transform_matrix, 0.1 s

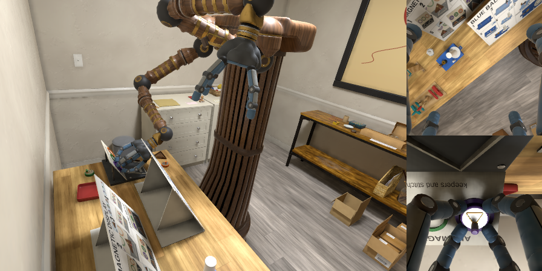R 682 -22 89, 87 -4 -50, 38 69 61, 41, tips 0 -30 179, 31 0 178, 0 31 178, -30 0 178. L 489 506 582, 21 -1 -98, 0 -100 1, 195, tips 0 110 179, 110 0 179, 0 -110 179, -110 0 179. Base. Camera 930 1010 772, -54 -73 -43, -83 55 10
right matrix: -0.322 0.382 0.866 0.682 0.719 0.694 -0.038 -0.022 -0.616 0.611 -0.498 0.089; gripper: 0.041; thumb: 0.000 -0.030 0.179; index: 0.031 0.000 0.178; middle: 0.000 0.031 0.178; ring: -0.030 0.000 0.178
left matrix: 0.977 -0.004 0.213 0.489 -0.002 -1.000 -0.010 0.506 0.213 0.010 -0.977 0.582; gripper: 0.195; thumb: 0.000 0.110 0.179; index: 0.110 0.000 0.179; middle: 0.000 -0.110 0.179; ring: -0.110 0.000 0.179
base: 0.000 0.000 0.000

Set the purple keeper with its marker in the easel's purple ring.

right matrix: -0.322 0.381 0.866 0.684 0.719 0.694 -0.038 -0.022 -0.616 0.611 -0.498 0.088; gripper: 0.026; thumb: 0.000 -0.020 0.174; index: 0.017 0.000 0.172; middle: 0.000 0.017 0.172; ring: -0.017 0.000 0.172
left matrix: 0.977 -0.005 0.213 0.489 -0.002 -1.000 -0.011 0.506 0.213 0.010 -0.977 0.582
